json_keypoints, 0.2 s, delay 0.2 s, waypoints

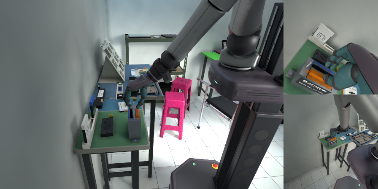R 482 142 133, 14 4 -99, 97 19 14, 15, tips 15 31 124, 24 62 125, 7 62 125, -10 40 62, -22 40 56. Base. Camera 390 733 502, 9 -88 -47, -99 -11 1
{"arm": {"points": [465.4, 137.5, 251.4, 465.0, 138.6, 130.1, 499.4, 145.5, 135.2], "thumb": [14.6, 31.4, 124.3], "index": [23.8, 61.8, 125.5], "middle": [6.6, 61.9, 125.3], "ring": [-9.8, 40.3, 62.4], "little": [-21.8, 39.7, 55.9]}, "base": [0.0, 0.0, 0.000]}

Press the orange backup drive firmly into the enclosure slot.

{"arm": {"points": [471.4, 139.3, 238.5, 471.0, 140.3, 117.2, 505.5, 147.2, 122.3], "thumb": [14.8, 31.8, 124.3], "index": [23.8, 61.9, 125.5], "middle": [6.4, 61.2, 125.2], "ring": [-9.8, 40.3, 64.2], "little": [-21.8, 39.7, 58.6]}, "base": [-0.2, -0.6, 0.000]}
